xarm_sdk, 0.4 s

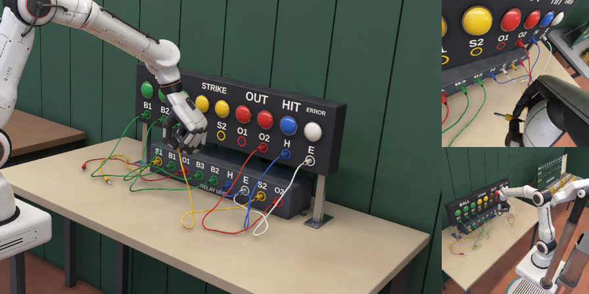R 616 -146 186, -8 30 -95, 41 -86 -30, 0, tips 25 50 154, 26 77 156, 9 64 89, -14 61 79, -31 59 72. Base. Camera -699 -1235 755, 78 55 -30, 60 -80 7
arm.set_servo_cartesian([616.3, -146.3, 185.8, -162.5, -3.0, 24.4])
arm.set_gripper_position(0)
arm.move_thumb(24.9, 50.2, 154.2)
arm.move_index(26.3, 77.2, 156.0)
arm.move_middle(9.1, 64.0, 88.8)
arm.move_ring(-14.1, 60.9, 79.3)
arm.move_little(-31.0, 59.1, 72.4)
base.move(0.0, 0.0, 0.0)

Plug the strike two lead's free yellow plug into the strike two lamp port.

arm.set_servo_cartesian([670.6, -151.8, 199.4, -174.0, -13.1, 9.3])
arm.move_thumb(27.6, 67.1, 146.1)
arm.move_index(29.2, 62.9, 148.2)
arm.move_middle(9.1, 63.6, 89.0)
arm.move_ring(-14.8, 60.6, 79.3)
arm.move_little(-30.4, 58.9, 73.0)
base.move(0.2, 0.0, 0.0)
